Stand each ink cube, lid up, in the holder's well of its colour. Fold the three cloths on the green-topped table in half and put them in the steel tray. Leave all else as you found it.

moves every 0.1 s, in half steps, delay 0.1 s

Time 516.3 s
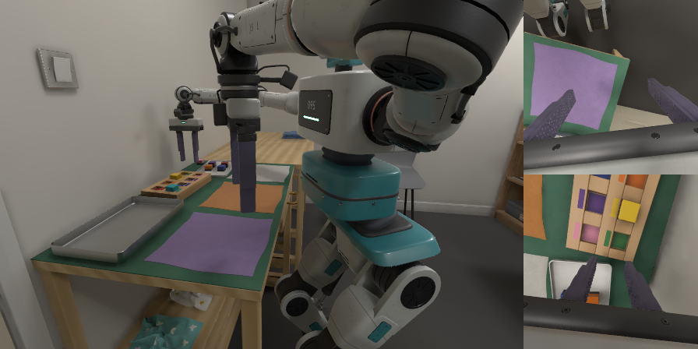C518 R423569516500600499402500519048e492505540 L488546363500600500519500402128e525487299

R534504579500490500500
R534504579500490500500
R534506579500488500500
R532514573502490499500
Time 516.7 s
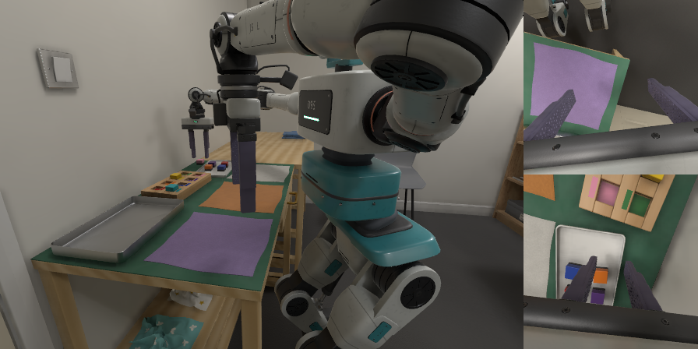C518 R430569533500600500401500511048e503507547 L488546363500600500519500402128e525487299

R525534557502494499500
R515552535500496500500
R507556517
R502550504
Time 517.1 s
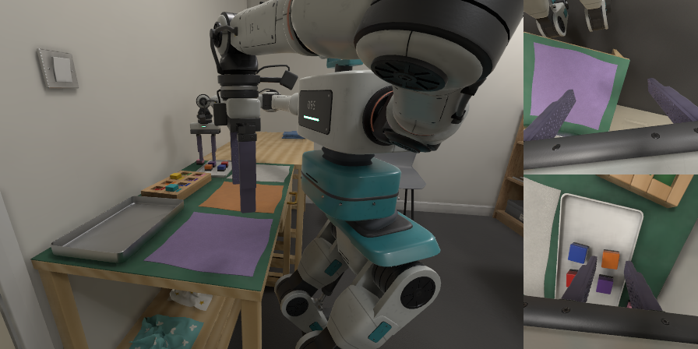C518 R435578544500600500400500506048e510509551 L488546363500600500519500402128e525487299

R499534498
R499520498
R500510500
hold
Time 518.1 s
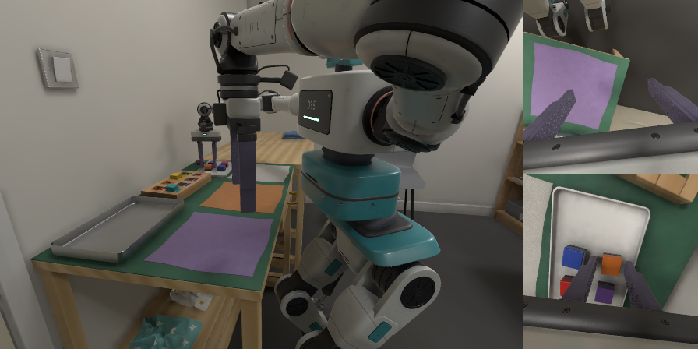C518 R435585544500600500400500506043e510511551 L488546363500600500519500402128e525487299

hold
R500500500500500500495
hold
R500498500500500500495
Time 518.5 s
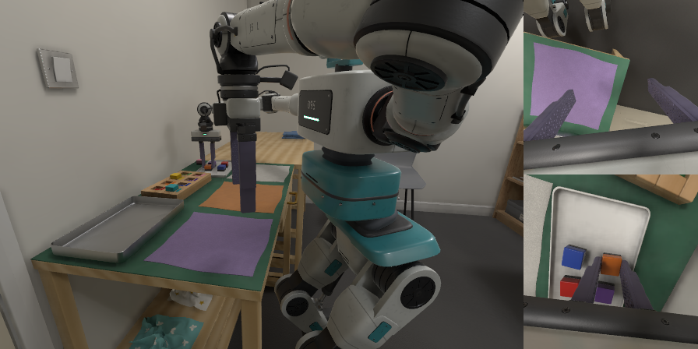C518 R435585544500600500400500506033e510511551 L488546363500600500519500402128e525487299

hold
R500500500
hold
R500500500500500500495
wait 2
R500492500
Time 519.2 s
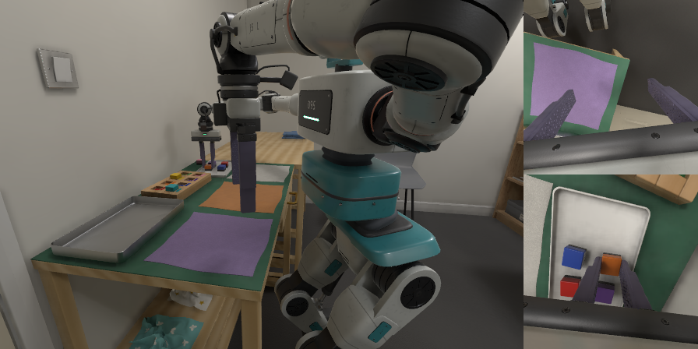C518 R435585544500600500400500506031e510511551 L488546363500600500519500402128e525487299

R500480500
R500464500
R499450498
R496436491
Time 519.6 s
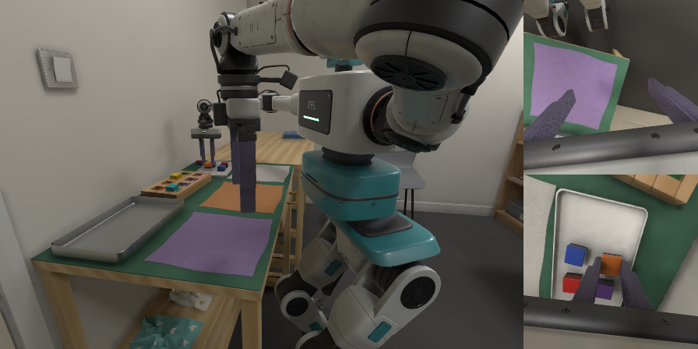C518 R435580544500600500400500506031e510510551 L488546363500600500519500402128e525487299

R493432479e485480491
R483446455501504497500
R473464433502508499500
R468486420500510500500
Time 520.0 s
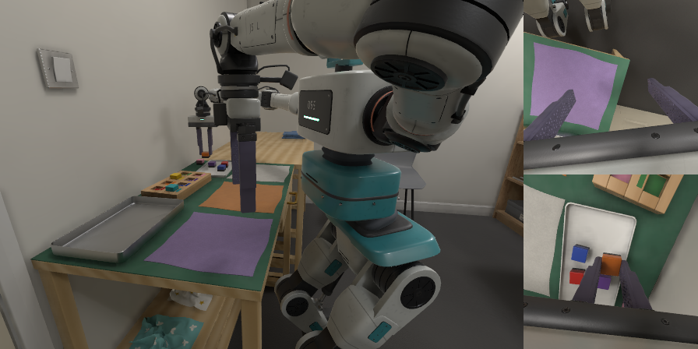C518 R433567539500600500400500507031e507507549 L488546364500600500519500402128e525487299

R466498417498508501500
R466502417498508501500
R466502417500508500500
R466502417500508500500
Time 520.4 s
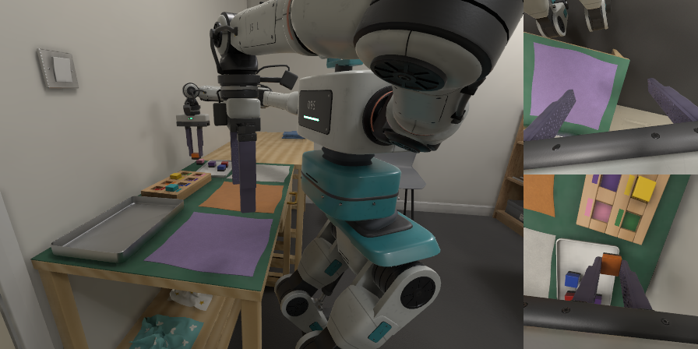C518 R426565521500600500401500514031e497505543 L488546363500600500519500402128e525487299

R466502417500508500500
R466502417498508501500
R466502417498508501500e455490452
R467502418500510500500e455488445
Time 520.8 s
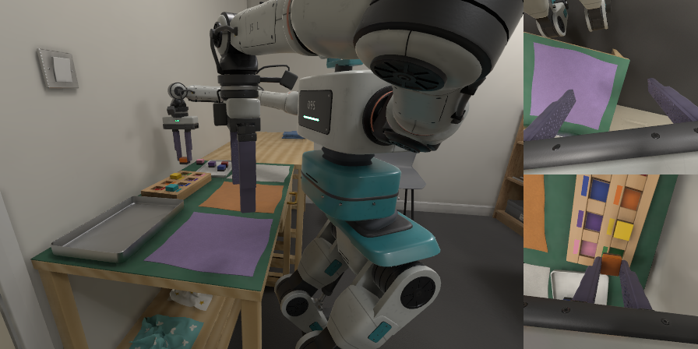C518 R418566503501600500402501520031e486503534 L488546363500600500519500402128e525487299

R467502418501508502500
R469506422499508503500
R472512429498508501500
R481528451
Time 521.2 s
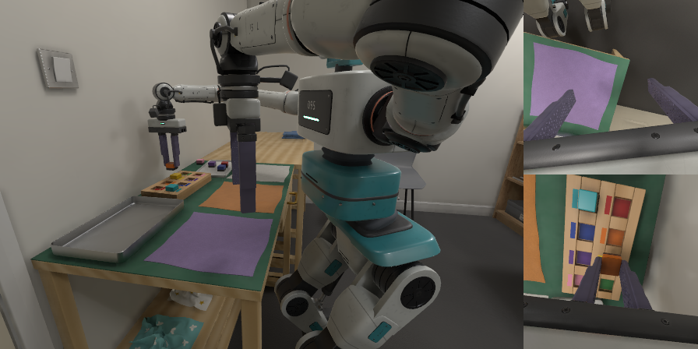C518 R411567485500600500404500526031e477502522 L488546363500600500519500402128e525487299

R490542476
R498538494
R500524500
R500512500
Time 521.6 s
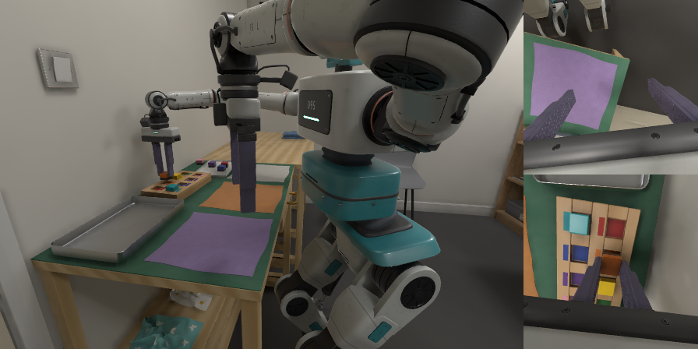C518 R409574479501600500404501528031e473505516 L487546364500600500519500402128e525487299

hold
hold
hold
R501500502
R499504503
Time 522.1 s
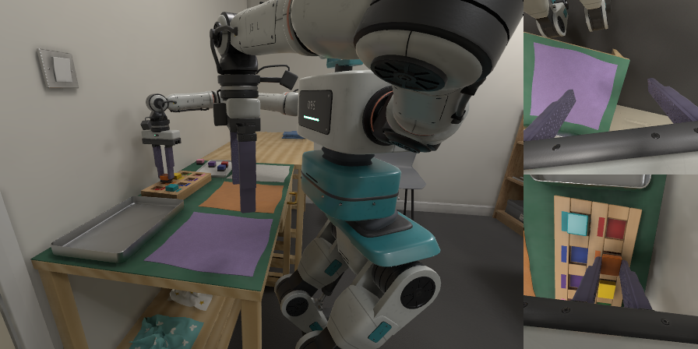C518 R409575479500600500404500528031e473506517 L488546363500600500519500402128e525487299

R499506503
R500508500
R500508500
R500508500
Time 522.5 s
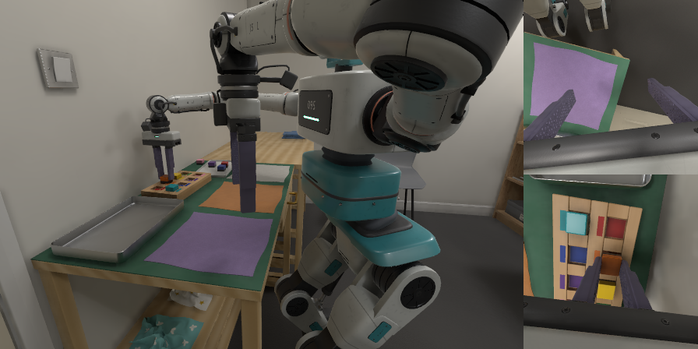C518 R408577479500600500404500528031e473506517 L488546363500600500519500402128e525487299

R500508500
R500508500
R500508500
R500506500
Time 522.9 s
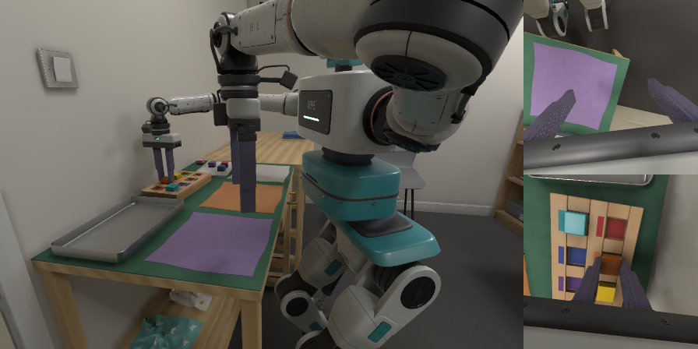C518 R408578479500600500404500528031e473507517 L488546363500600500519500402128e525487299

R500504500
hold
hold
hold
R500500500500502500517
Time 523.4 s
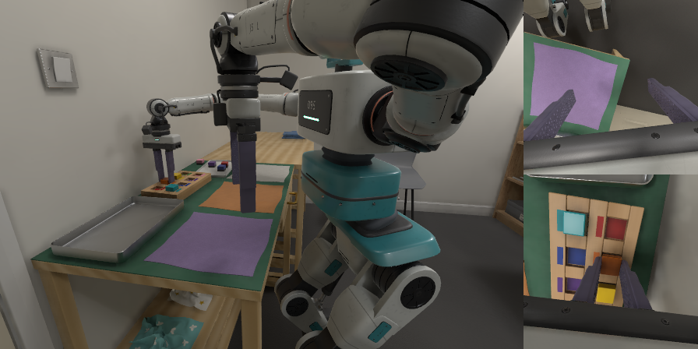C518 R408579479500600500404500528031e473507517 L488546363500600500519500402128e525487299

hold
hold
hold
hold
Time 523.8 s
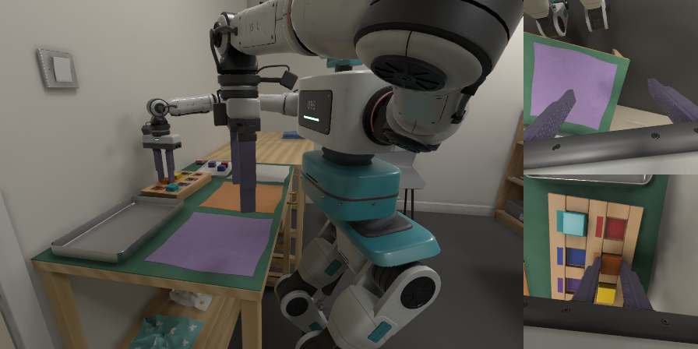C518 R408579479500600500404500529044e473507517 L488546363500600500519500402128e525487299

hold
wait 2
R500494500
R500484500
R500470500
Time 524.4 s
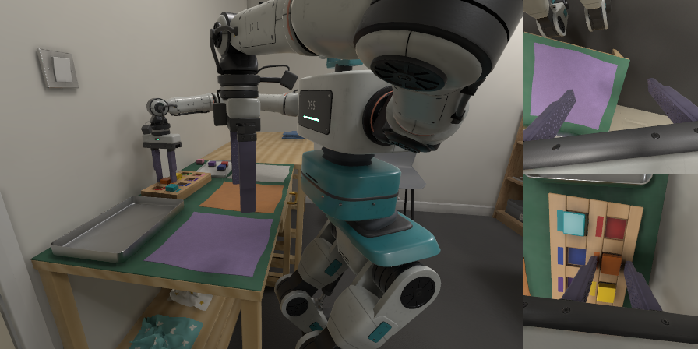C518 R408578479500600500404500529048e473507517 L488546363500600500519500402128e525487299

R503460501
R511456515500498500500
R520458531
R531476547502498499500
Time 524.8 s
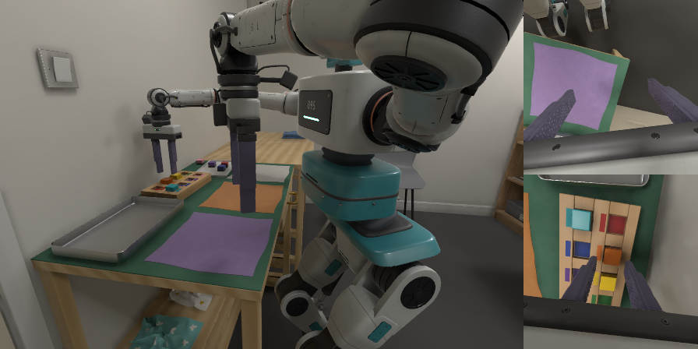C518 R410570481500600500404500528048e474504518 L488546363500600500519500402128e525487299

R539492560
R544502566500498500500
R546504567500496500500
R546504565499496498500
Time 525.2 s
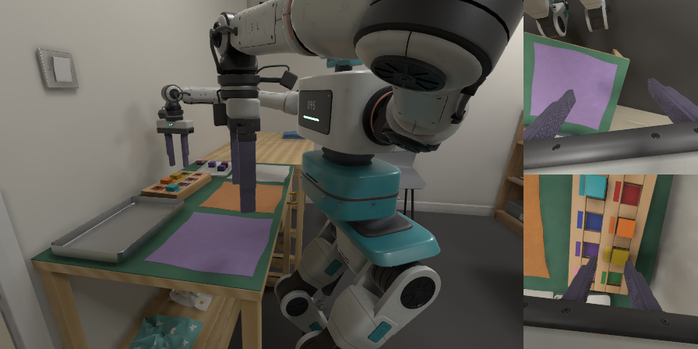C518 R420568496499600500403499526048e485504533 L488546364500600500519500402128e525487299

R544502566e548500547
R544502566499498498500
R544502566
R545504568502498499500
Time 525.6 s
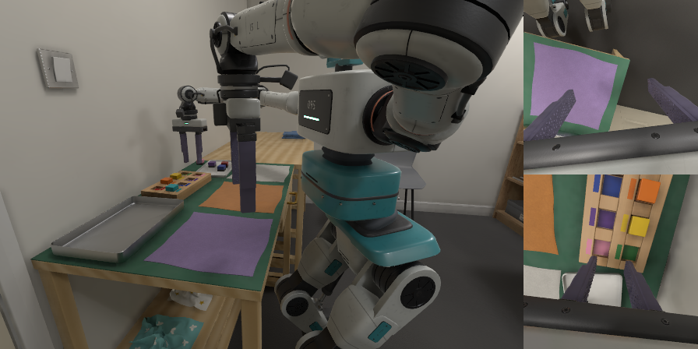C518 R428568508500600499403500525048e494504541 L488546363500600500519500402128e525487299

R545502568502496499500
R544502566
R544502566500498500500
R544504566500498500500
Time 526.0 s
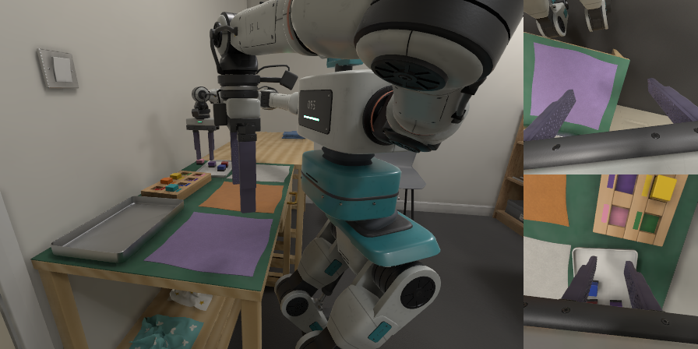C518 R439569525500600500402500522048e510508551 L488546363500600500519500402128e525487299

R544504566500496500500
R543508564
R541516561501498497500
R530536544
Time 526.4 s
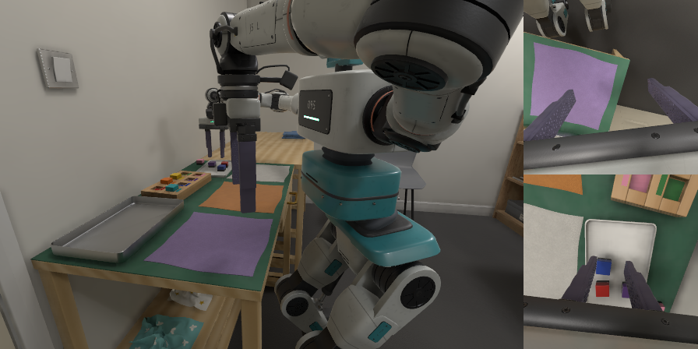C518 R448570537499600500402500520048e519510554 L488546363500600500519500402128e525487299

R517552525
R507554510
R501546502
R500532500
